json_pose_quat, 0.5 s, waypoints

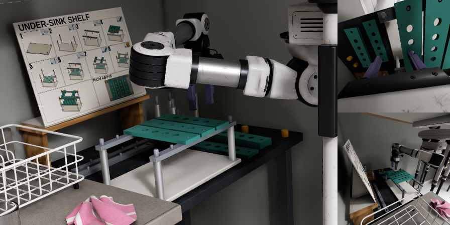R 631 -89 1032, 0 0 -100, -1 100 0, 71. Base. Camera -320 1098 1406, 65 -72 -25, -75 -65 -9
{"arm": {"position": [0.631, -0.089, 1.032], "rotation": [0.001, 0.006, -1.000, 0.000], "gripper": 0.071}, "base": [0.000, 0.000, 0.000]}

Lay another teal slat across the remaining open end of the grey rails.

{"arm": {"position": [0.631, -0.172, 0.953], "rotation": [0.001, 0.000, -1.000, 0.000]}, "base": [0.000, 0.000, -0.001]}
